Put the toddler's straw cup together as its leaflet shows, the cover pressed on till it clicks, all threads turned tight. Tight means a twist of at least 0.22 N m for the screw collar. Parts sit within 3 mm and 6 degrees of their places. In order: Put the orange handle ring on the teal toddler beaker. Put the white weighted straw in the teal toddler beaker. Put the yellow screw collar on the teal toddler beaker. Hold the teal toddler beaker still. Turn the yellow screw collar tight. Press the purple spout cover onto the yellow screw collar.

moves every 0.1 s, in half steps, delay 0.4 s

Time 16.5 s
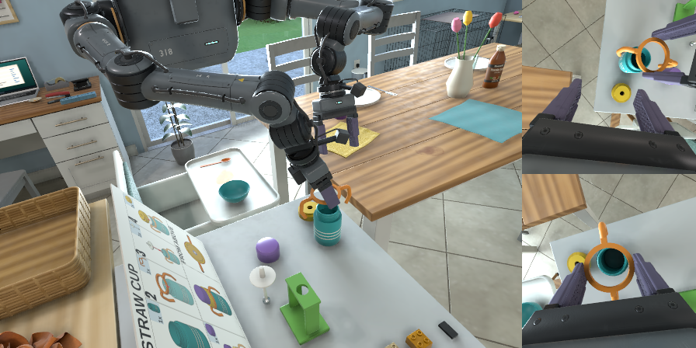C533 R528621410535592517533505406071e435544418 L540607436508593465407494463080e578543517

hold
hold
R500500498
hold
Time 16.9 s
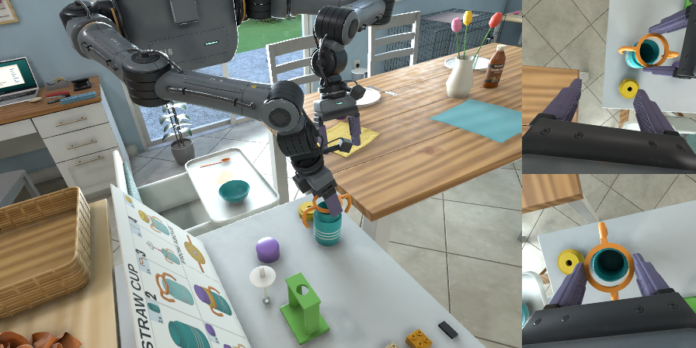C533 R529629410531594514540500408071e439545422 L541607438510595471405500468080e578538515

hold
R500506500
R500512500
R500516500
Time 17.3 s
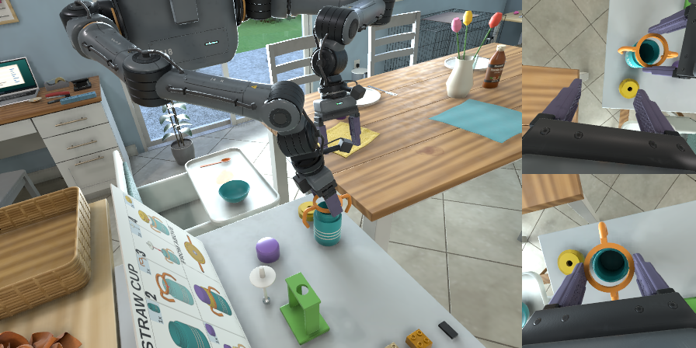C533 R529629410531594514540500408071e439545422 L541608438510595471405500467080e578538515

R500520500
R500526500
R500528500
R500522502
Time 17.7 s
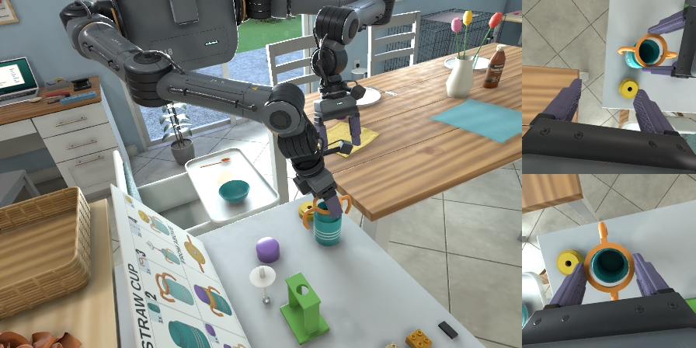C533 R529630410531594514540500408071e440546422 L541608438510595471405500467080e578538515

R500512500500500500513
hold
hold
hold
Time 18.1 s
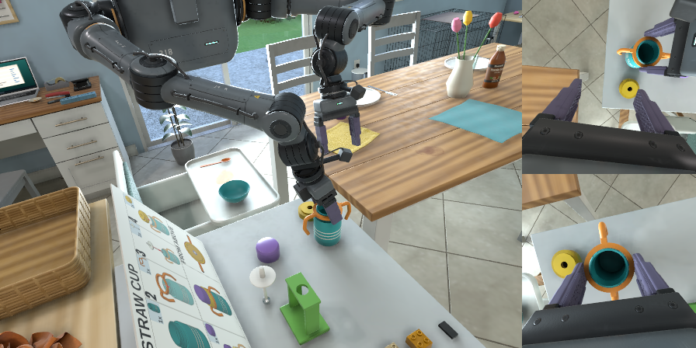C533 R529635410531594514540500408071e441548424 L541608438510595471405500467080e578538515

hold
hold
hold
hold
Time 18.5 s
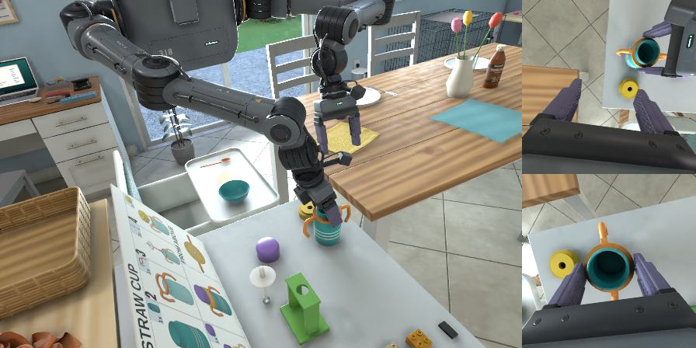C533 R529637410531594514540501408080e442549425 L541608438510595471405500467080e578538515

R500488500
R500472498500500500460
R495454493498506500460
R485446485498514502460
R462462463499532504500
R441482440499552506500
